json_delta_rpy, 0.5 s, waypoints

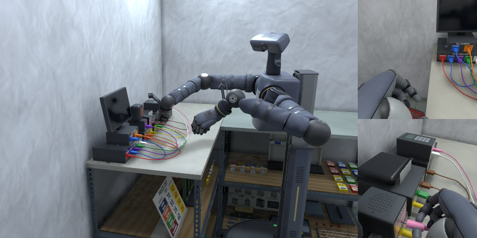R 675 -90 85, 49 -7 -87, -14 -99 0, 1, tips 17 34 106, 18 57 108, 7 45 64, -10 43 57, -22 42 52. L 399 361 203, 17 -47 -86, -94 -34 0, 15, tips 15 -26 124, 15 -68 126, 6 -43 74, -10 -40 66, -22 -40 59. Base. Camera 358 1631 636, 10 -95 -29, -99 -10 0

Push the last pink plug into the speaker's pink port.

{"right": {"position": {"x": 16.3, "y": 0.7, "z": -0.4}, "grip": 0.00, "thumb": {"thumb_x": 3.0, "thumb_y": 20.0, "thumb_z": -11.9}, "index": {"index_x": 4.6, "index_y": -20.3, "index_z": -14.0}, "middle": {"middle_x": 0.0, "middle_y": 0.0, "middle_z": -1.2}, "ring": {"ring_x": -0.1, "ring_y": 0.2, "ring_z": -0.4}, "little": {"little_x": 1.1, "little_y": 0.0, "little_z": 0.3}}, "left": {"position": {"x": 0.6, "y": -0.1, "z": -0.2}, "thumb": {"thumb_x": 0.1, "thumb_y": 0.0, "thumb_z": 0.0}, "index": {"index_x": -0.2, "index_y": -0.1, "index_z": -0.8}, "middle": {"middle_x": -0.1, "middle_y": 0.1, "middle_z": -0.4}, "ring": {"ring_x": -0.1, "ring_y": -0.5, "ring_z": -0.5}, "little": {"little_x": 0.4, "little_y": 0.1, "little_z": -0.6}}, "base": {"forward": -0.1, "left": 0.0, "turn_left": 0.0}}
